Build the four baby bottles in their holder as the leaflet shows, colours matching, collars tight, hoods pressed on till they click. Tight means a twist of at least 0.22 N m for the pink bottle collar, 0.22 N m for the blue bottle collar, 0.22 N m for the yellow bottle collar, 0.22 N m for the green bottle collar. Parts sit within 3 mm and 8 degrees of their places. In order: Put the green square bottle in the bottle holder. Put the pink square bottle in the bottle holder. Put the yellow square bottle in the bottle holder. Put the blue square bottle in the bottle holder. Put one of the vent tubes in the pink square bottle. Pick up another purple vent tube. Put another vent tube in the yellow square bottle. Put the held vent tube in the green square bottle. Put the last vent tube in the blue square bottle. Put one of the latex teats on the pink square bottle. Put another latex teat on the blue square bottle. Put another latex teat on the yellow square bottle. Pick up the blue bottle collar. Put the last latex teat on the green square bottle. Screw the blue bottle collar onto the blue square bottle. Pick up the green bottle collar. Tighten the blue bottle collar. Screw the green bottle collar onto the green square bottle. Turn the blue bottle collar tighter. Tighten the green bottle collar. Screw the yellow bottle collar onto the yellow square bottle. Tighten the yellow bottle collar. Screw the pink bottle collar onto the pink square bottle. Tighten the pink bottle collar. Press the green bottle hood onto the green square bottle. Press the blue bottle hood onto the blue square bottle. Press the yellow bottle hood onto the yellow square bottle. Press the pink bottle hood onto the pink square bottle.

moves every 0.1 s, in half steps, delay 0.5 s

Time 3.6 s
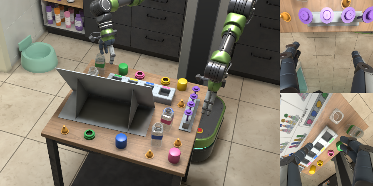C543 R473775612500600499455501589067t500457646i512542646m488542646e521724694 L590789555500600500541500591126t500575645i512426647m488426647e616703614

R503550501e498550496 L503550503e498548496
R501534502e498546494 L502532504e502552504
hold
hold
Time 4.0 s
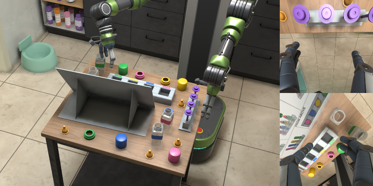C543 R473782612500600500455501589067t500457646i512542646m488542646e521729694 L590796555500600500541500591126t500575645i512426647m488426647e616707613

L501498502
hold
hold
hold
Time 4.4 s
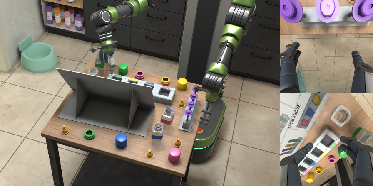C543 R473790612500600500455501589067t500457646i512542646m488542646e521738694 L590805555500600500541500591126t500575645i512426647m488426647e616716613

R494480522501510502500 L497492493491508504500t500492500i500508500m500508500
R484464545501520502500 L492486480480518508500t500488500i500512500m500512500
R470460586500538500500 L485478467468528511500t500489500i500511500m500511500
R459468616500554500500 L480470461461536511500t500489500i500511500m500511500
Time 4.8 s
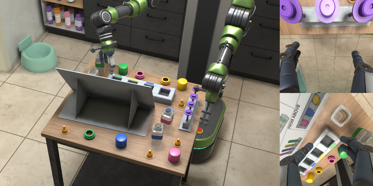C543 R473790612500600499455501589067t500457646i512542646m488542646e521740694 L590805555500600500541500591126t500575645i512426647m488426647e616719614

R452484632500564500500 L473462459460548508500t500489500i500511500m500511500
R451498630502562499500 L470454463462558502500t500489500i500511500m500511500
R462514602502548499500 L466450470469568493500t500489500i500511500m500511500
R474526569503532501500 L466450479477574486500t500489500i500511500m500511500
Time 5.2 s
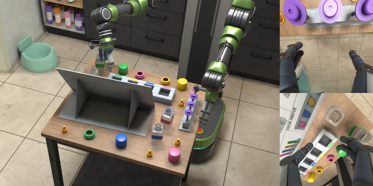C543 R471787616500600500461500592067t500457646i512542646m488542646e522741696 L589804553497600493546507588114t500566646i512436647m488436647e617721616

R486522536501518502500 L464452491485576480500t500498500i500502500m500502500
L468458500491578478500t500489499i500508499m500508499
R500502504 L469464508498576475500t500500499i500501500m500501500
L471470514502576473500t500490499i500509500m500509500
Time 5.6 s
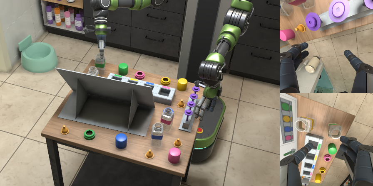C543 R463784638500600499496501600067t500457646i512542646m488542646e528744707 L584797545487596473569528567088t500553646i512448647m488448647e618727624

L469474515505576474500t500501500i500501500m500501500
L469480515507576475500
L469484515508576477500i500498500m500498500
L471488514510578477500
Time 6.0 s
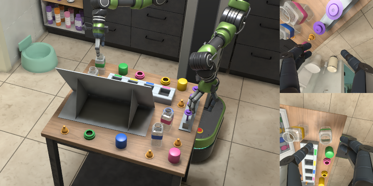C543 R460788644500600500507500600067t500457646i512542646m488542646e531745711 L577789543485595472594523527070t500543646i512457647m488457647e615729628

L472490516511578478500
L471494514510578483500
L470496512509578485500
L467498509508580488500
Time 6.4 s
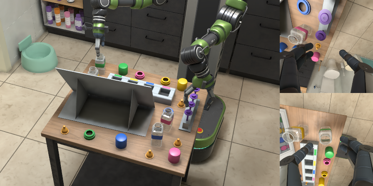C543 R460788644500600500507500600067t500457646i512542646m488542646e531745711 L572785546489598481598507482067t500542645i512459647m488459647e612728630

L464498506506582489500
L462500502505582491500
L459500500504582494500
L456500498505582496500
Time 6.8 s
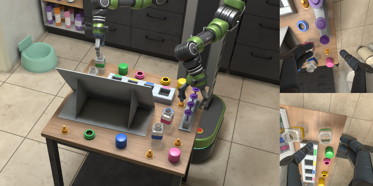C543 R460788644500600500507500600067t500457646i512542646m488542646e531745711 L567784548495599491580499439068t500543645i512458647m488458647e609728631

L453498495504584498500
L449498493502584499500
L447500491500580500500
L446504490498576501500
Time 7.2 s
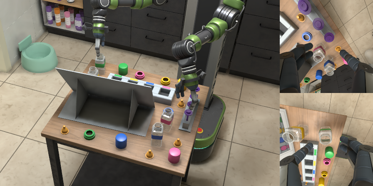C543 R460788644500600500507500600067t500457646i512542646m488542646e531745711 L560784549499600498541498409068t500543645i512458647m488458647e609729633

L456514492499560503500
L472524496499544503500
L488522498501524502500
hold
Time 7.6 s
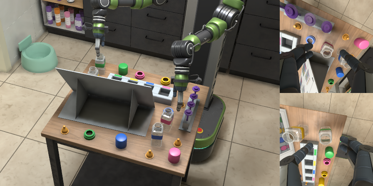C543 R460788644500600500507500600067t500457646i512542646m488542646e531745711 L551784548501600500492500400068t500543645i512458647m488458647e608728632

hold
hold
hold
hold
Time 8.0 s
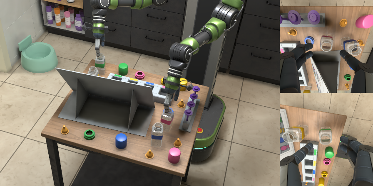C543 R460788644500600500507500600067t500457646i512542646m488542646e531745711 L544787547501600500459500409068t500543645i512458647m488458647e606726630

hold
L503498503
hold
hold
L503496503
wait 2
R506512498500502500500 L500516500
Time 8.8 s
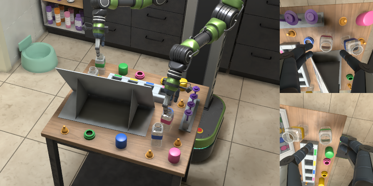C543 R460788644500600500507500600067t500457646i512542646m488542646e531745711 L544788546500600500457500410068t500543645i512458647m488458647e606726629

R509528494500504500500 L498536501
R509542494 L498554501500498500500
R506548498 L500564500
R503548501 L503568501
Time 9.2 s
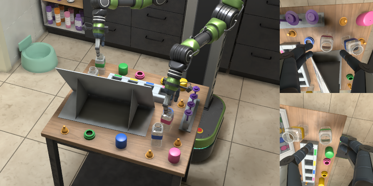C543 R460788644500600500507500600067t500457646i512542646m488542646e531745711 L544788547500600500457500410068t500543645i512458647m488458647e606726630

R503548501 L503566501
R503548501 L503552503
R501548502 L503534503
R501538502 L503516501
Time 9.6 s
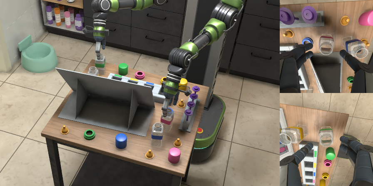C543 R461793643500600500509500600067t500457646i512542646m488542646e532745712 L543794546500600500457500410068t500543645i512458647m488458647e605725629

R502528504
R503514501
hold
hold
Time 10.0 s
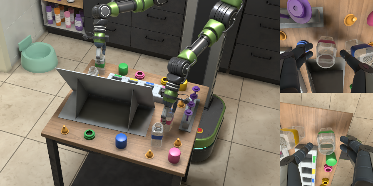C543 R461802643500600500509500600067t500457646i512542646m488542646e532745712 L543805546500600500457500410068t500543645i512458647m488458647e603722626

hold
Rt500504500i500496500m500496500
Rt500505500i500495500m500495500
Rt500505500i500495500m500495500
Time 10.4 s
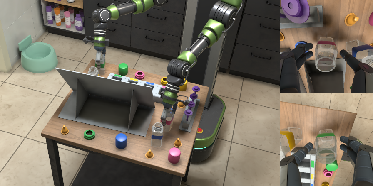C543 R461807643500600500509500600067t500457646i512542646m488542646e532745712 L543807546500600500457500410068t500543645i512458647m488458647e603721625

Rt500505500i500495500m500495500
Rt500505500i500495500m500495500
Rt500505500i500495500m500495500
Rt500505500i500495500m500495500
Rt500505500i500495500m500495500
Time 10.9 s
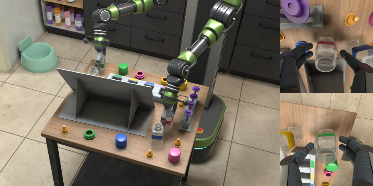C543 R461807643500600500509500600061t500461646i512538646m488538646e532745712 L543807546500600500457500410068t500543645i512458647m488458647e603721625

Rt500505500i500495500m500495500
Rt500501500i500499500m500499500
Rt500510498i500493499m500493499
Rt500519494i500486497m500486497
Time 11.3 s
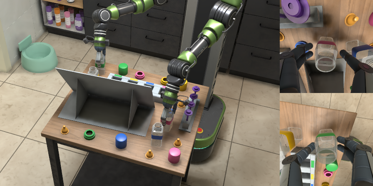C543 R461807643500600500509500600050t500466646i512533647m488533647e532745712 L543807546500600500457500410068t500543645i512458647m488458647e603721625

R503494501t500526490i500480494m500480494
R503472501t500524491
R507446495500502500500t500524492i500478494m500478494
R524424473502508499500t500523492
R545416447502516499500
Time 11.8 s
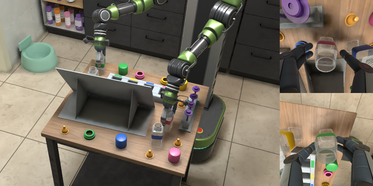C543 R461807643500600500509500600044t500470646i512531647m488530647e532745712 L543807546500600500457500410068t500543645i512458647m488458647e603721625

R568430418502522499500
R581452402502526499500
R584476399502524499500
R580492405502520499500
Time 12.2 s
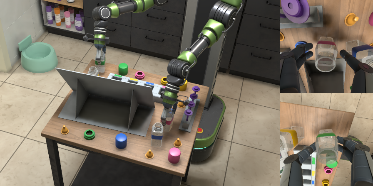C543 R461801643500600500509500600042t500472644i512530647m488530647e533745712 L543807546500600500457500410068t500543645i512458647m488458647e603721625

R561510428500514500500
R541522453500508500500
R521522478500504500500
hold
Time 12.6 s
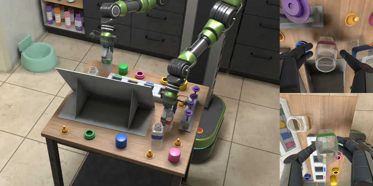C543 R472791629500600502522498597042t500472644i512530647m488530647e533745710 L543807546500600500457500410068t500543645i512458647m488458647e603721625

hold
hold
hold
R501504502
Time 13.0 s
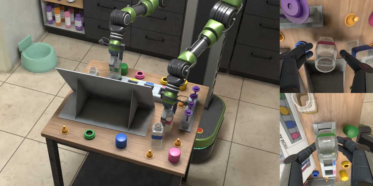C543 R482793617501600503530497595042t500472644i512530647m488530647e533744705 L543807546500600500457500410068t500543645i512458647m488458647e603721625

R499508503
R499512503
R499512503
R501512502
R501512502
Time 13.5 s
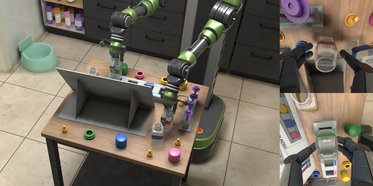C543 R483794616501600503530497595042t500472644i512530647m488530647e533744705 L543807546500600500457500410068t500543645i512458647m488458647e603721625

R503512501
R503512501
R503512501
R501512502
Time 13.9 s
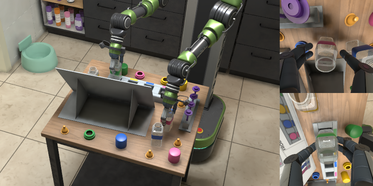C543 R482796616501600503530497595042t500472644i512530647m488530647e533744705 L543807546500600500457500410068t500543645i512458647m488458647e603721625

R501512502
R501512502
R503512501
R503512501
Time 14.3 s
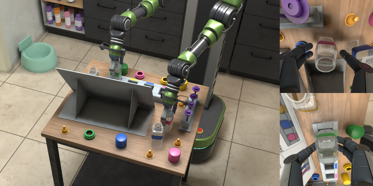C543 R482798616501600503530497595042t500472644i512530647m488530647e533744705 L543807546500600500457500410068t500543645i512458647m488458647e603721625

R503512501
R501512502
R501512502
R501512502
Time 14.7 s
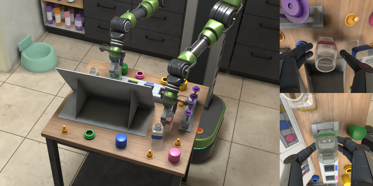C543 R482801616501600503530497595042t500472644i512530647m488530647e533744705 L543807546500600500457500410068t500543645i512458647m488458647e603721625

R503510501
hold
Rt500522493i500478493m500478493
L501498502
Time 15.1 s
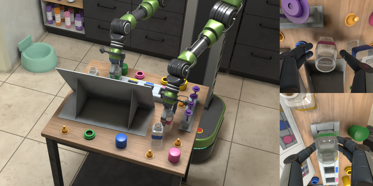C543 R482803616501600503530497595042t500472644i512530647m488530647e533744705 L543807546500600500457500410068t500543645i512458647m488458647e603721625

hold
R501498502
hold
hold
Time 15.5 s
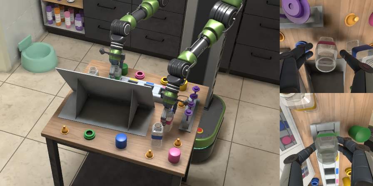C543 R482804616501600503530497595042t500472644i512530647m488530647e533744705 L543807546500600500457500410068t500543645i512458647m488458647e603721625

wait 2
R503500501t500512498i500489498m500489498 Lt500495500i500505500m500505500
Rt500501500i500499500m500499500
Rt500499500i500502500m500502500 Lt500495500i500505500m500505500
Rt500498500i500503500m500503500 Lt500495500i500505500m500505500
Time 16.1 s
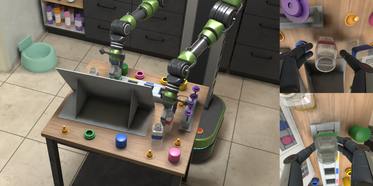C543 R482804616501600503530497595042t500471645i512530646m488530646e533744705 L543807546500600500457500410068t500543645i512458647m488458647e603721625

Rt500497500i500503500m500503500 Lt500495500i500505500m500505500
Rt500492500i500507500m500507500 Lt500495500i500505500m500505500
Rt500489500i500509500m500509500 Lt500495500i500505500m500505500
Lt500495500i500505500m500505500
Lt500495500i500505500m500505500
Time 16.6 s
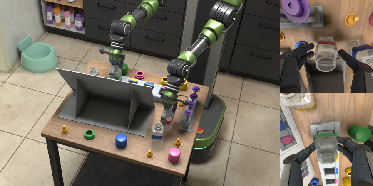C543 R482804616501600503530497595045t500469645i512531647m488531647e533744705 L543807547500600500457500410059t500539645i512463647m488463647e603721625

Lt500499500i500501500m500501500
Lt500490497i500508498m500508498
Lt500481494i500515496m500515496
Lt500475491i500520494m500520494
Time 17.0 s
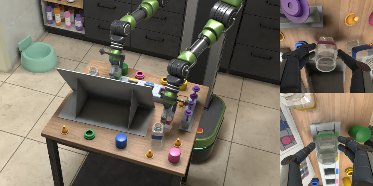C543 R482805616501600503530497595058t500462645i512538647m488538647e533744705 L543807546500600500457500410049t500533645i512468647m488468647e603721625

hold
R501484502 L502482504t500476492i500521494m500521494
R501458502 L503456507
R501422502 L503434529500498500500
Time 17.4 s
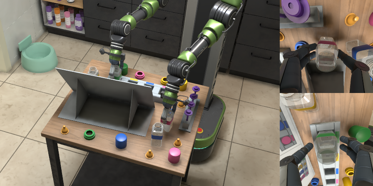C543 R482805616501600503530497595067t500457645i512542647m488541647e533744705 L543807546500600500457500410044t500531645i512470647m488470647e603721625

R498388501500498500500 L502422564500494500500
R468390500500496500500 L503428602502490499500
R420424500498496501500 L503444628502488499500
R381466499 L502464642502486499500
